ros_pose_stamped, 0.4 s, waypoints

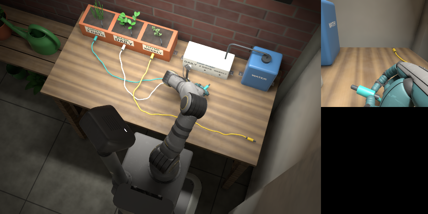R 493 -54 902, 56 -33 -76, -48 -87 2, 3, tips 15 27 91, 15 48 93, 6 38 52. Base. Camera -299 -132 2570, 35 14 -93, 34 -94 -1
pose: {position: {x: 0.4932, y: -0.0539, z: 0.9015}, orientation: {x: 0.909, y: -0.231, z: 0.335, w: 0.096}}
gripper: {position: 0.0032}
thumb: {thumb_x: 0.0149, thumb_y: 0.0271, thumb_z: 0.0906}
index: {index_x: 0.0152, index_y: 0.0478, index_z: 0.0928}
middle: {middle_x: 0.0056, middle_y: 0.0381, middle_z: 0.0521}
base: {forward: 0.0000, left: 0.0000, turn_left: 0.000}

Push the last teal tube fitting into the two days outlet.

pose: {position: {x: 0.5328, y: -0.0233, z: 0.8879}, orientation: {x: 0.941, y: -0.075, z: 0.329, w: 0.028}}
gripper: {position: 0.0000}
thumb: {thumb_x: 0.0169, thumb_y: 0.0401, thumb_z: 0.0841}
index: {index_x: 0.0181, index_y: 0.0348, index_z: 0.0848}
middle: {middle_x: 0.0056, middle_y: 0.0376, middle_z: 0.0524}
base: {forward: 0.0002, left: 0.0000, turn_left: 0.000}
